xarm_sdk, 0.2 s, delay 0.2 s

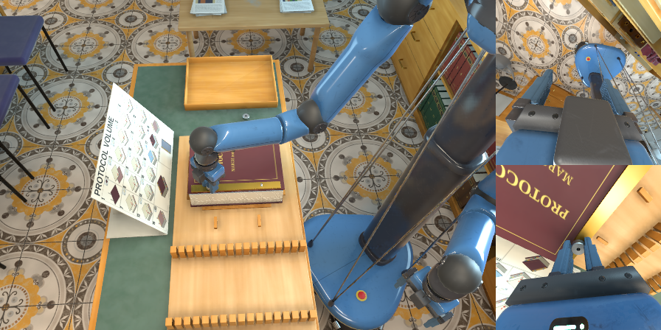R 560 -288 118, 0 0 -100, -33 94 0, 25. L 269 281 167, 0 0 -100, 0 -100 0, 94. Base. Camera 743 282 1105, -27 -49 -83, -88 48 1
right.set_servo_cartesian([559.6, -287.7, 118.4, -180.0, 0.2, -160.8])
right.set_gripper_position(222)
left.set_servo_cartesian([269.5, 281.2, 166.7, 180.0, 0.0, 0.0])
left.set_gripper_position(850)
base.move(0.0, 0.0, 0.0)

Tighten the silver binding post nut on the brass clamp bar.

right.set_servo_cartesian([559.8, -287.7, 119.1, -180.0, 0.2, -211.4])
right.set_gripper_position(0)
left.set_servo_cartesian([269.4, 281.2, 166.7, 180.0, -0.1, 0.0])
base.move(0.0, -0.1, 0.0)
